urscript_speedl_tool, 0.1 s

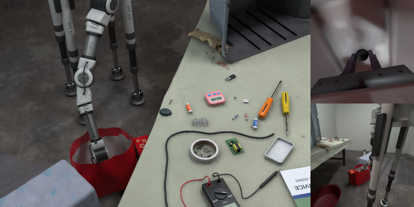R -306 1718 1310, 0 100 8, -35 -7 93, 37. Camera 1736, -2 67 74, 100 4 0

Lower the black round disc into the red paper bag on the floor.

speedl(in_tool([-0.001, -0.001, 0.020, 0.00, 0.00, 0.00]), a=5)
rq_move(179)
